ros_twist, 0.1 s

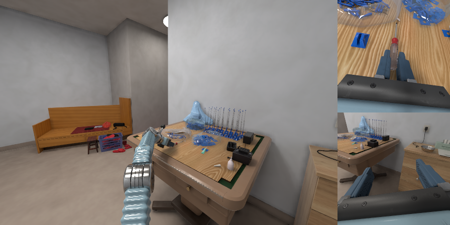R 316 -255 170, 90 44 -7, 44 -86 27, 94. L 635 647 32, 84 1 -55, 2 -100 0, 18. Camera 37 67 420, 69 70 -18, 71 -70 0

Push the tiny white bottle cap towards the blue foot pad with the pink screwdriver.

right_twist: {linear: {x: 0.000, y: 0.000, z: 0.000}, angular: {x: 0.00, y: 0.00, z: 0.00}}
right_gripper: {position: 0.094}
left_twist: {linear: {x: 0.035, y: -0.004, z: -0.006}, angular: {x: -0.01, y: 0.01, z: 0.06}}
left_gripper: {position: 0.000}
